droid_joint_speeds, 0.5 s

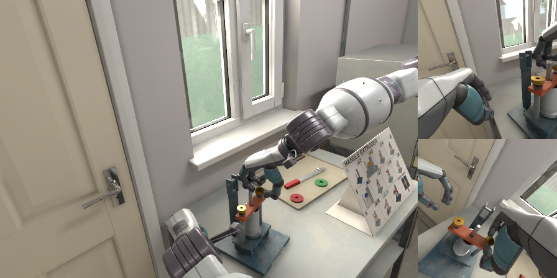R joints 73 62 -70 113 30 -71 77, 700 -333 161, 4 -1 -100, 94 -33 4, 14, tips 24 34 133, 26 83 135, 9 54 92. L joints 67 13 -53 70 63 -37 1, 833 -164 116, 0 -48 -88, -79 54 -30, 20, tips 22 -38 153, 30 -78 154, 6 -78 155. Torso joints 491. Base. Camera 575 329 663, 34 -84 -42, -94 -33 -9

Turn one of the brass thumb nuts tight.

[0.04, 0.02, 0.04, 0.05, 0.06, -0.06, -0.04, 0.88, 0.000, 0.000, 0.000, 0.000, 0.000, 0.000, 0.000, 0.000, 0.000, 0.00, 0.00, 0.00, 0.00, 0.00, 0.00, 0.00, 0.84, 0.000, 0.000, 0.000, 0.000, 0.000, 0.000, 0.000, 0.000, 0.000, 0.000, 0.000, 0.000, 0.000]
